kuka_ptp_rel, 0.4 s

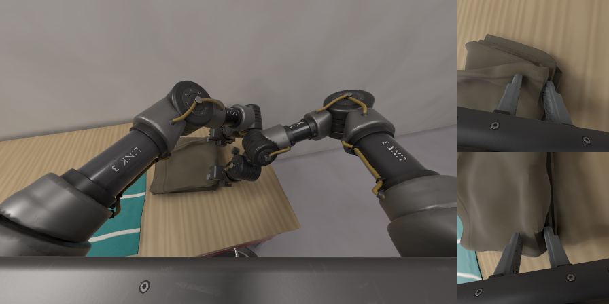R joints 84 11 -110 118 -41 -38 -3, 424 61 864, 28 53 -80, 16 -85 -50, 32. L joints 92 -22 -136 54 -80 -3 -6, 628 78 864, 39 53 -76, 20 -85 -49, 32. Torso joints 728. Base. Head 0 52. Camera 125 0 1417, 62 0 -79, 0 -100 0

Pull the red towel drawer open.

R: PTP_REL {A1 9.07, A2 -6.52, A3 0.48, A4 1.53, A5 -14.17, A6 5.95, A7 16.71}
R: GRIP(35.2)
L: PTP_REL {A1 6.16, A2 7.00, A3 7.51, A4 13.25, A5 3.73, A6 -3.37, A7 5.07}
L: GRIP(34.6)
